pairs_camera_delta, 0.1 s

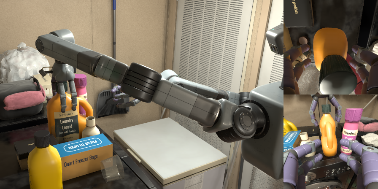R -112 15 1418, -92 33 -20, -32 -36 88, 48, tips 22 -34 176, 22 34 176, -22 34 176, -22 -34 176. L -331 26 1319, -8 89 45, -47 -43 77, 112, tips 22 65 176, 22 -66 176, -22 -66 176, -22 65 176. Camera 2014, 3 -93 -37

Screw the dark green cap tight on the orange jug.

R: position x=+0 y=+0 z=+0 grip=+1 thumb thumb_x=+0 thumb_y=+0 thumb_z=+0 index index_x=+0 index_y=+0 index_z=+0 middle middle_x=+0 middle_y=+0 middle_z=+0 ring ring_x=+0 ring_y=+0 ring_z=+0 | L: position x=+0 y=-5 z=-2 rotation rx=-0.6 ry=-0.3 rz=-0.6 grip=-6 thumb thumb_x=+0 thumb_y=-4 thumb_z=+0 index index_x=+0 index_y=+5 index_z=+0 middle middle_x=+0 middle_y=+4 middle_z=+0 ring ring_x=+0 ring_y=-5 ring_z=+0
